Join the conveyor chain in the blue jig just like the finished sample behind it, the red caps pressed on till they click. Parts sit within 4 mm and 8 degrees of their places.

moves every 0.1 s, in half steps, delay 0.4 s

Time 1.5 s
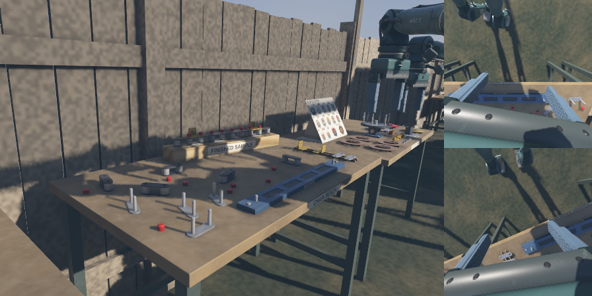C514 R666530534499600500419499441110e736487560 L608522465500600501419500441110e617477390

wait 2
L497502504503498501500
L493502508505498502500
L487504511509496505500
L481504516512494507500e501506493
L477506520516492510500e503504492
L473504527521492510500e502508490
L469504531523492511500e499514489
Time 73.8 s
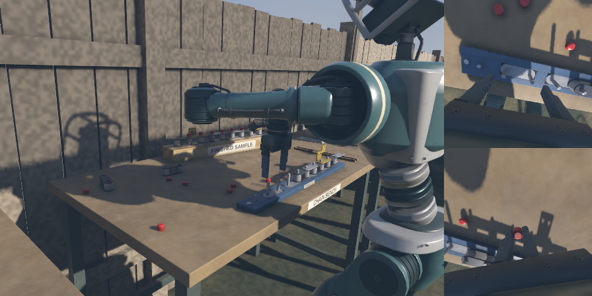C514 R556578569500600500511500599018e631517569 L543580496499600501566500576092e489521445

B497508487
B495513479
B493518470
B491523462
B490527456
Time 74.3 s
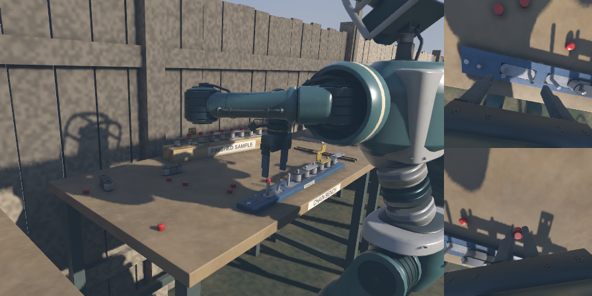C514 R556579569500600500511500599018e631517569 L543580497499600500566500575092e488521446

B489531450
B489533446
B488535442
B488536441
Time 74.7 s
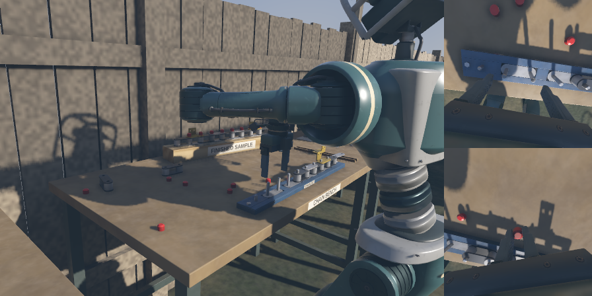C514 R562579567500600500520500598018e637517560 L543580496499600500572500569092e485521450

B487537440
B487536441
B488534443
B489532447
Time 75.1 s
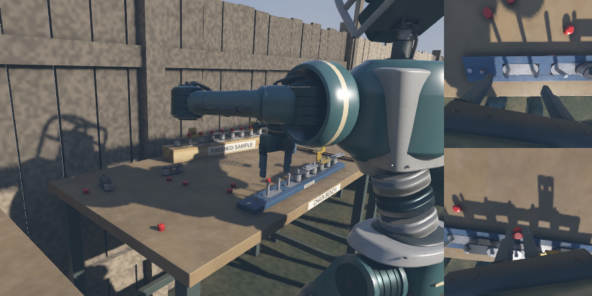C514 R574579561500600500536500593018e647517543 L543580494499600500583500556092e478521459

B490529452
B491526458
B492521465
B494516473
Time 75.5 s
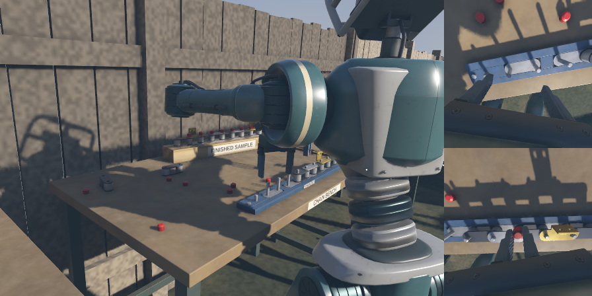C514 R587578552500600500554500584018e655517517 L543580492500600501592500539092e471521472

B496511481
B498506490
hold
hold
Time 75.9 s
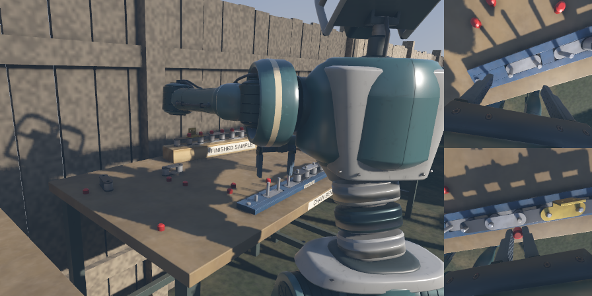C514 R592578546500600500563500578018e656517505 L543580492500600501596500528092e469521478

R503490508500510500500 L478492500 B500500500
R507480519500524500500 L450486501500502500460
R508480529500536500500 L418488500500504500460
R512490535500546500500 L398496503500504500460
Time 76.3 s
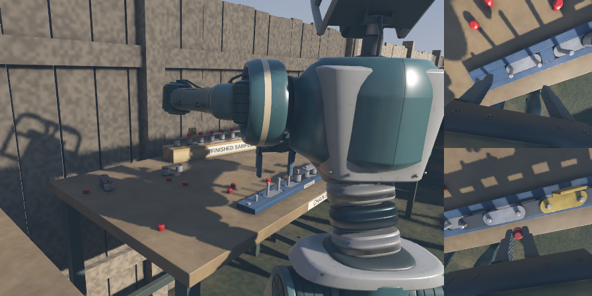C514 R594579544500600500566500575018e656517501 L542580491500600501597500524092e469521480

R515496539502552500500 L388502502500504500460
R517498541502552500500 L386506502500504502500
R515500541500552500500 L386506502500504502500
R515504539500550498500 L382506502500504502500
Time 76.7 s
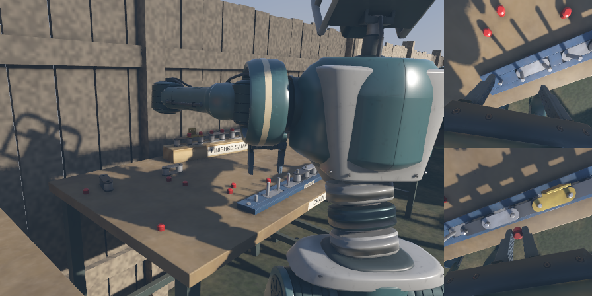C514 R596575547500600500577500564018e655515502 L532578491500600501597500523080e460519472

R512512531502538498500 L384508500500504502500
R508516523502528500500 L384508502500504500500
R503510510500514500500 L386506502500504500500
R502504504 L384506502500504502500
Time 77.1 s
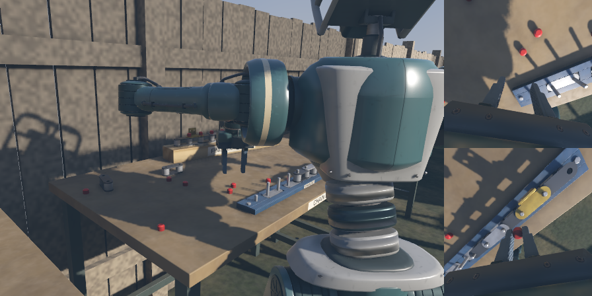C514 R599575556499600500596501528018e652516503 L507579492500600501598500520044e445519449

L384508502500504502500
L382508502500504502500
L382508502500506502500
L386506502500506500500
